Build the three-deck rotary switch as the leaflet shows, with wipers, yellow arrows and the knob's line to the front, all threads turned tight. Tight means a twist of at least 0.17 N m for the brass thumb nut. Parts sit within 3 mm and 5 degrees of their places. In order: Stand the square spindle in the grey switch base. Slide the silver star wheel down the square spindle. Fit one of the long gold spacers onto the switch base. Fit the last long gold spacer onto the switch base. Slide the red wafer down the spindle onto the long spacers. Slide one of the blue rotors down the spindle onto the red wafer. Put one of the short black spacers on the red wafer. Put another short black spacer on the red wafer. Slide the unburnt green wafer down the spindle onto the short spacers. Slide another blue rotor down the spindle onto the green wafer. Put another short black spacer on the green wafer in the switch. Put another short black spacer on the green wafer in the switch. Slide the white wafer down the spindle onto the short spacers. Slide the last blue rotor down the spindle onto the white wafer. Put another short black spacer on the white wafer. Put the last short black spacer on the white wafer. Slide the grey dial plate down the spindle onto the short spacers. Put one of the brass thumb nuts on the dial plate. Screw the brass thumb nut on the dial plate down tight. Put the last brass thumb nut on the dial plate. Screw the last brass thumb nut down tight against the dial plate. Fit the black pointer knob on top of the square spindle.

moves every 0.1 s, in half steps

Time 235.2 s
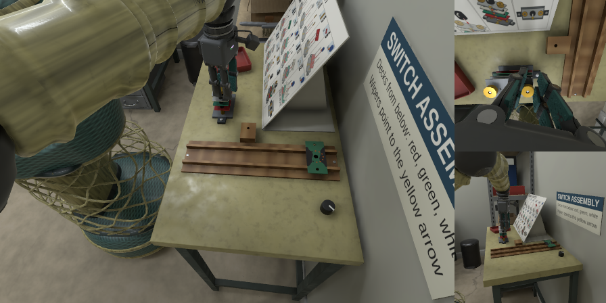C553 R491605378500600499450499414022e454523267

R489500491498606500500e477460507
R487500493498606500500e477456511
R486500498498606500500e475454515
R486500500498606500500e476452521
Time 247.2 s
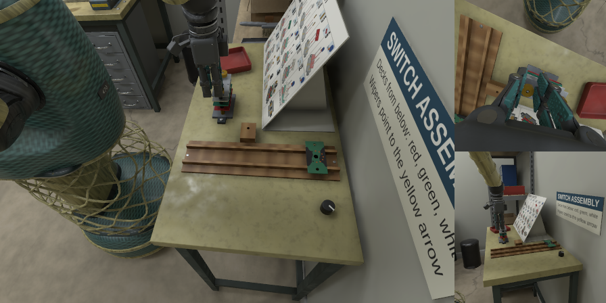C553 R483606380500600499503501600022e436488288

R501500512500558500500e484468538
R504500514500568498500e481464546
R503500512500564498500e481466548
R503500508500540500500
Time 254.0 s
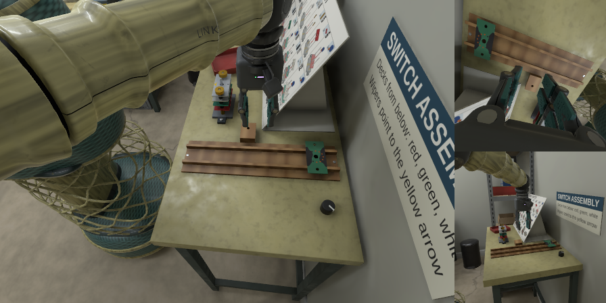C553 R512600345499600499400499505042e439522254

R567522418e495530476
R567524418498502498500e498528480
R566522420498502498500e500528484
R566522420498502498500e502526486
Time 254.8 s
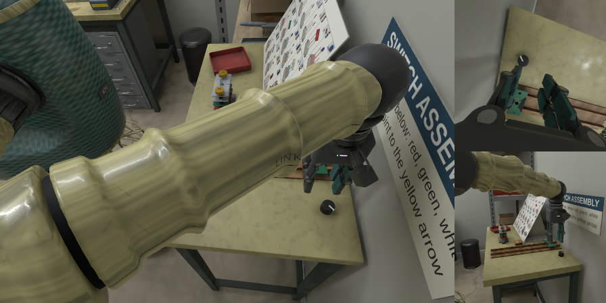C553 R540612310499600500400499509042e440534247

R537544456e514524498
R520542480e512520499
R508526495
hold
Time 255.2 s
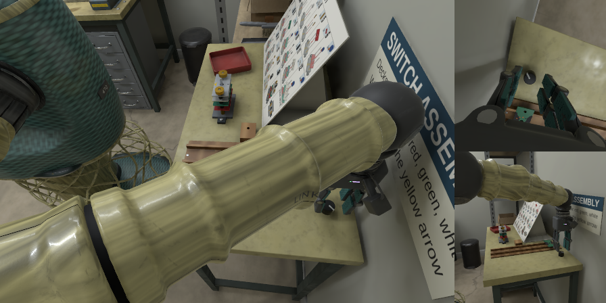C553 R544619305499600499400500509042e443539246

hold
hold
hold
R500512502
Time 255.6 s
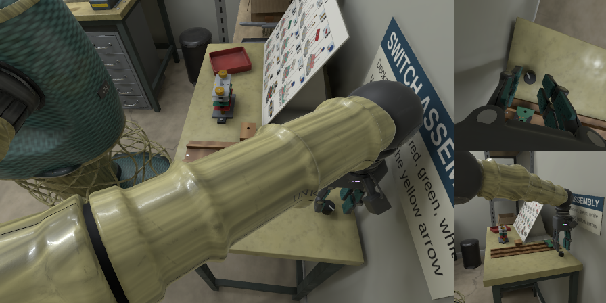C553 R544619305500600499400500509042e443538247

R500526502
R500532502
R500526502500502500500
R498514502
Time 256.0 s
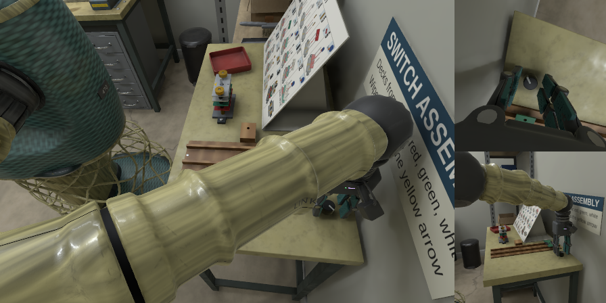C553 R544625305500600499400500510042e444540247

hold
hold
R500498500500500500460
R500498500500500500460
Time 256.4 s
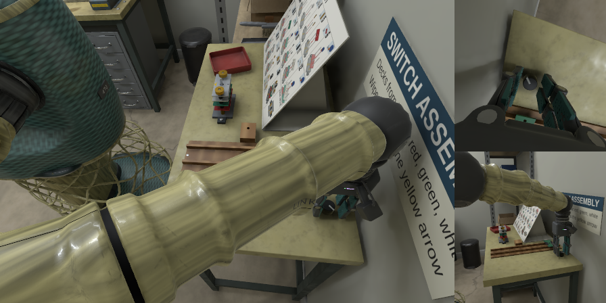C553 R544625305500600499400500510030e444540247

R500498502500500500461
R500500502
hold
hold
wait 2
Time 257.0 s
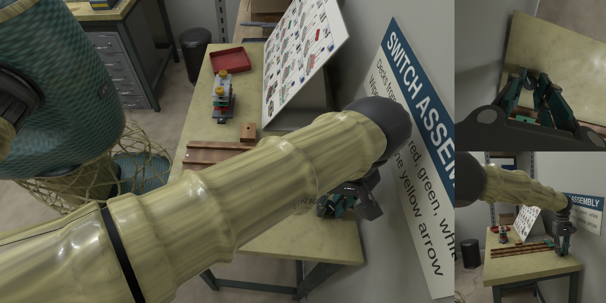C553 R544625305500600499400500510025e444540247

R500476500e496496498
R496450504500502500500e490486499
R485430524500518500500e489470505
R471426545498536500500e487458511
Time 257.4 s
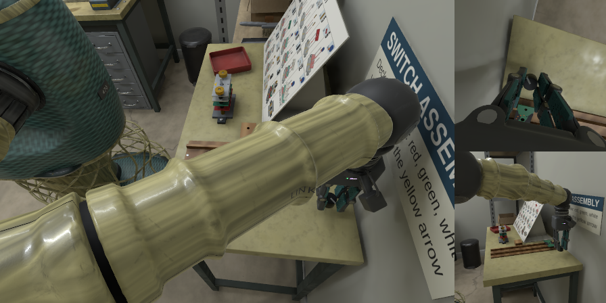C553 R543616307500600499401500516025e442537247

R457438565498550500500e490452517
R446458578500558502500e492454519
R443470585502562502500e494454523
R441478589502566502500e497454527
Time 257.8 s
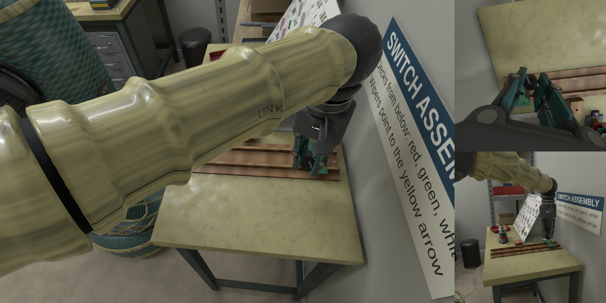C553 R534606321500600498413501550025e440526251

R440478591500570500500e498450532
R440478591500574500500e498446538
R441478589500576502500e499444542
R441478589502576502500e497440549
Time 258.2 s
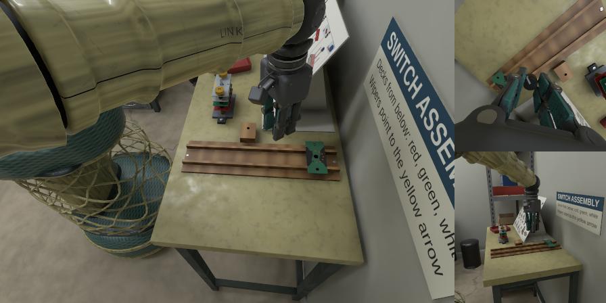C553 R519601343500600498458502591025e439514259

R441478589502576500500e494436555
R439478589500576500500e493434561
R441480589500574502500e493434567
R441480589502572502500e490434572
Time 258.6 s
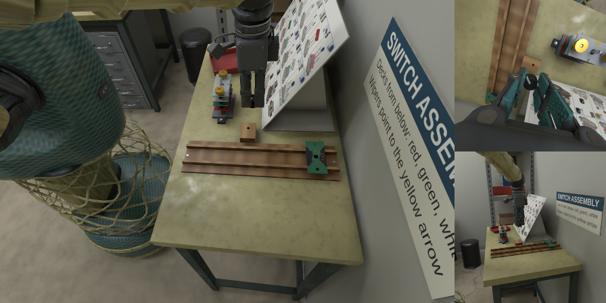C553 R508597360500600498507502600025e438500273

R441478589502568500500e484434574
R440478591502564500500e483436580
R442488591502556500500e485440584
R445502585500550500500e489450582
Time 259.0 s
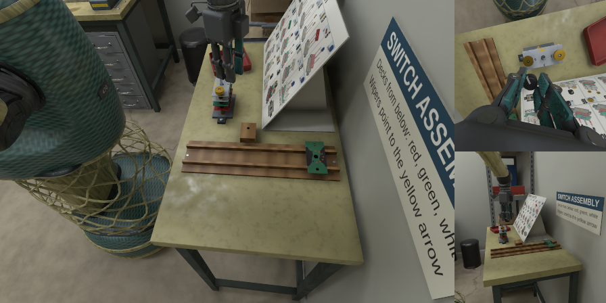C553 R493593381500600498559501581025e434485291

R464518556500534502500e499472561
R483530528502518502500e508490533
R497524508e509500511
R500512502502502500500e504502502
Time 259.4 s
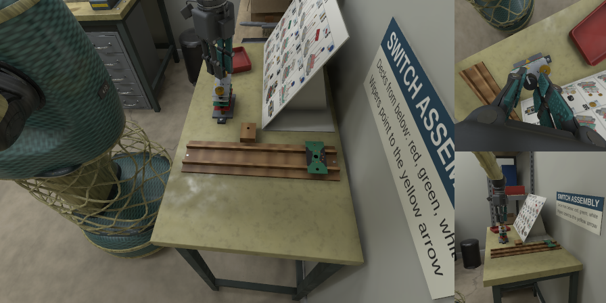C553 R488597389500600498572501570024e434481300

Re502502498
hold
R500500500
hold
